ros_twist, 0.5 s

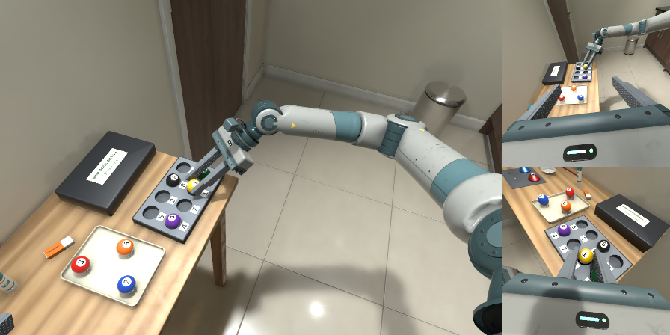R 645 -372 48, 54 56 -63, 72 -69 0, 36. L 589 48 289, 10 -88 -46, -99 -12 0, 128. Camera 372 37 710, 18 -61 -77, -93 -35 6

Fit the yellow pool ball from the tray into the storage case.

right_twist: {linear: {x: 0.000, y: 0.000, z: -0.011}, angular: {x: 0.00, y: 0.00, z: 0.00}}
right_gripper: {position: 0.051}
left_twist: {linear: {x: 0.000, y: 0.000, z: 0.000}, angular: {x: 0.00, y: 0.00, z: 0.00}}
left_gripper: {position: 0.128}
